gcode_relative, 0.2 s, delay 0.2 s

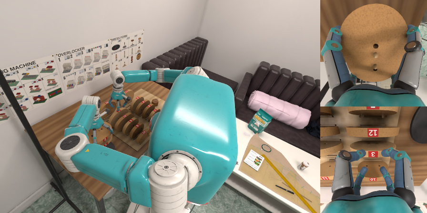R 463 -276 167, -1 1 -100, 89 46 0, 51, tips 0 -32 123, 32 0 123, 0 32 123, -32 0 123. L 461 -24 169, -1 0 -100, -88 -48 1, 126, tips 0 80 118, 78 0 119, 0 -76 119, -78 0 119. Base. Camera 58 477 917, 13 -75 -65, -95 -28 13

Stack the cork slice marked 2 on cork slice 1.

T1 G91 G1 X0.1 Y-0.1 Z-2.8 A0.0 B0.0 C0.0 S50.9
T2 G91 G1 X0.0 Y0.0 Z-0.5 A0.0 B0.0 C-0.3 S126.1
T2 M100 (middle) 0.0 -0.5 1.0
T2 M100 (ring) 0.1 1.0 0.0
